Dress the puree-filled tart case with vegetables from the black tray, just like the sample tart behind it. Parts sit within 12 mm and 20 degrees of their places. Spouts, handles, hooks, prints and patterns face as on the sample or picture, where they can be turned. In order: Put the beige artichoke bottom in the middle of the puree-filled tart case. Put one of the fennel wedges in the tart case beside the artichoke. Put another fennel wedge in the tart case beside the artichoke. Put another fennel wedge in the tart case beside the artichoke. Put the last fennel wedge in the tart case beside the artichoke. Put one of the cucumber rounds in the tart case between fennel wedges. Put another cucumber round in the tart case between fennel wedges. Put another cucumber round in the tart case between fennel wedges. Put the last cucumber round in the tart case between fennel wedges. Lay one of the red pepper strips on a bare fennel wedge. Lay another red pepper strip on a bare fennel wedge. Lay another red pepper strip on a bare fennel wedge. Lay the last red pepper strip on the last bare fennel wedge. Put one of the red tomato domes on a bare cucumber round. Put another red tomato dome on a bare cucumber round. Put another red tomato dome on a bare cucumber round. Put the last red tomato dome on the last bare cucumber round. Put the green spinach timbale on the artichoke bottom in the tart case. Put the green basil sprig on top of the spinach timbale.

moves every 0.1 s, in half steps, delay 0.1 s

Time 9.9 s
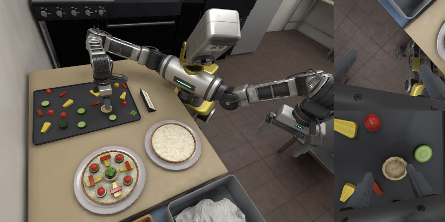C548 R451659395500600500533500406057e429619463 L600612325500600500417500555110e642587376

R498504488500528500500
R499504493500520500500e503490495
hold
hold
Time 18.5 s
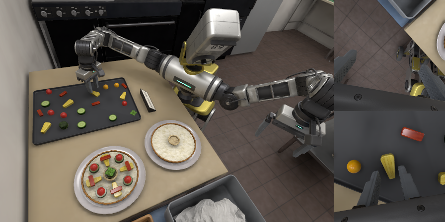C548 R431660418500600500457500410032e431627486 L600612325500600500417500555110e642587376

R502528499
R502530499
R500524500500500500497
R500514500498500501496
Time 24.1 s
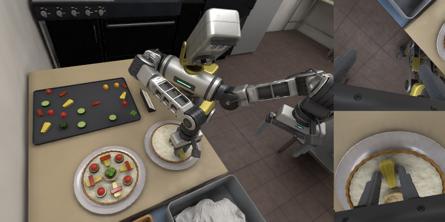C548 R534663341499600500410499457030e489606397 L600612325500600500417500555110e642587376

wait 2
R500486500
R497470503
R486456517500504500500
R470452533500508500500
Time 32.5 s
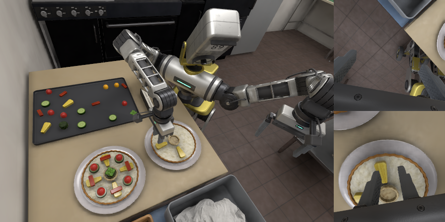C548 R508653351500600500453500588030e472591414 L600612325500600500417500555110e642587376

R401492543500484500500
R401494543501486502500
R402498545501486502500
R404500543500484500500e447510562
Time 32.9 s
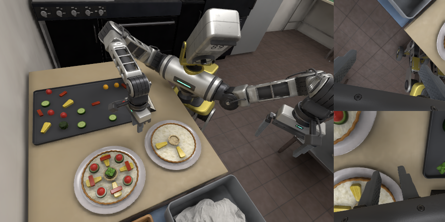C548 R486651361500600500443500582030e456591426 L600612325500600500417500555110e642587376

R401502543500484500500
R402502542501486502500
R402502542501486502500
R402504542500484500500
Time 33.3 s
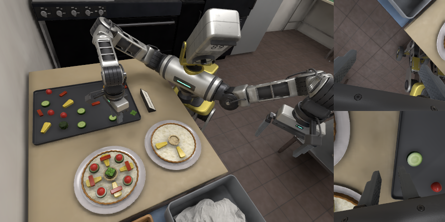C548 R465651370500600500434500575030e445595440 L600612325500600500417500555110e642587376

R402506545500484500500
R401506543501486502500
R402508542501486502500e480520545
R402510542500484500500
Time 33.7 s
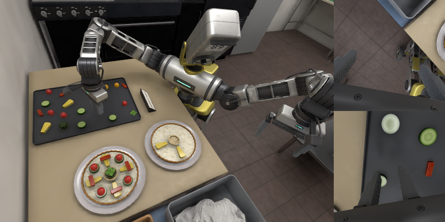C548 R444652380500600500426500567030e437601452 L600612325500600500417500555110e642587376

R404510543500484500500
R405514542501484502500
R408516540501484502500
R421518534500486500500
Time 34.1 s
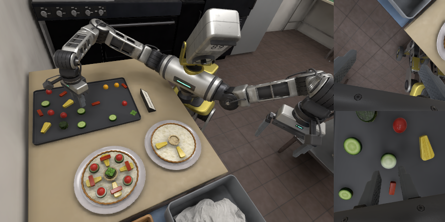C548 R423655389500600500418500557030e433607460 L600612325500600500417500555110e642587376

R438520528500486500500
R456516519500488503500
R473512512500492503500
R487506506500496500500
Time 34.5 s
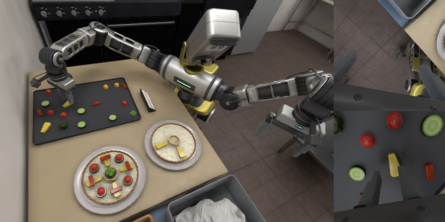C548 R408659396500600500413500549030e431611463 L600612325500600500417500555110e642587376

hold
hold
R502500499
hold
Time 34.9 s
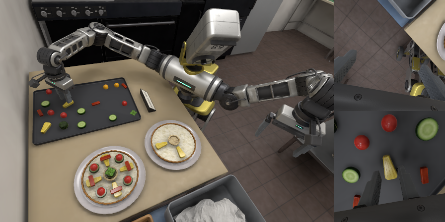C548 R407660396500600500412500547030e431612464 L600612325500600500417500555110e642587376

hold
R503514500
R503528500e499502506
R500532500
R500524500500500503497
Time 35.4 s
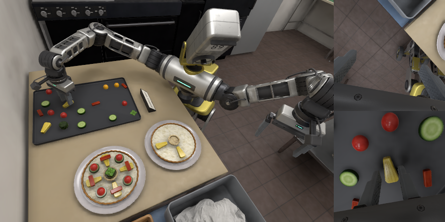C548 R407663396500600500412500547030e431613464 L600612325500600500417500555110e642587376

R500516500500500503496
R500508500500500500500
R498504501500500500497
R500502500500500500500
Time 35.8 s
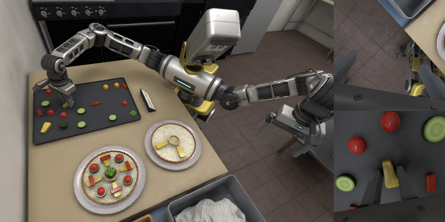C548 R407666396499600500412499547023e431613465 L600612325500600500417500555110e642587376

R500500500500500500497
hold
hold
hold
R500484500
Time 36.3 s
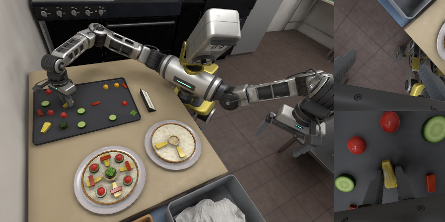C548 R407667396499600500412499547022e431614465 L600612325500600500417500555110e642587376

R504470499
R521456493500502500500
R544450487500506500500
R574458480500510500500
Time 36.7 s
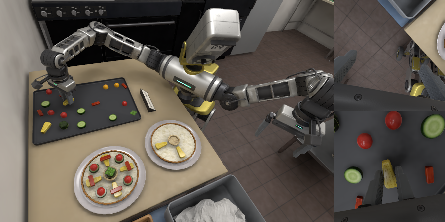C548 R410659395499600500412499548022e431612464 L600612325500600500417500555110e642587376

R596474475500512500500
R606484472500514500500e513472484
R609488472500514500500e516468479
R609490472500514500500e517470473
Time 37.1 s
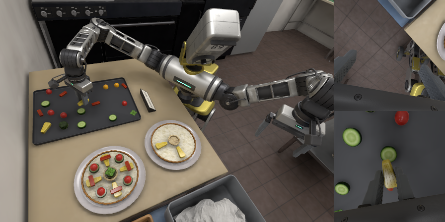C548 R431654390499600500417499556022e433606462 L600612325500600500417500555110e642587376

R609492472502514499500e519470466
R608492471500514497500e524468460
R608494471499514498500
R609496472499514498500
